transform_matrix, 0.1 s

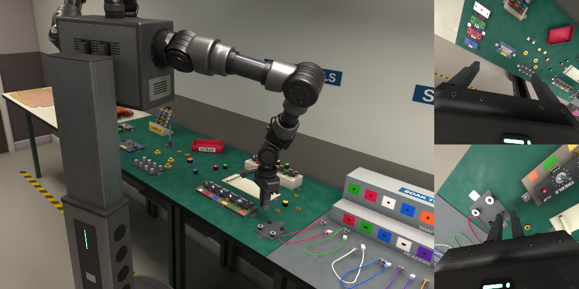R 194 -519 77, 0 0 -100, 68 73 0, 18. L 563 386 521, 0 0 -100, 0 -100 0, 110. Base. Camera -902 -885 778, 82 43 -38, 47 -88 3
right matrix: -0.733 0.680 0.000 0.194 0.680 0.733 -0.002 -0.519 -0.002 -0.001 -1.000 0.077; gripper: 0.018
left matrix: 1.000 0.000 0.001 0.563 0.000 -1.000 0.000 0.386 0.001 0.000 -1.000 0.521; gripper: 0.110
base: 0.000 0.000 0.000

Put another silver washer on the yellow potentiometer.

right matrix: -0.734 0.679 -0.002 0.216 0.679 0.734 0.000 -0.465 0.001 -0.001 -1.000 0.089; gripper: 0.000
left matrix: 1.000 0.000 0.000 0.564 0.000 -1.000 0.000 0.386 0.000 0.000 -1.000 0.521
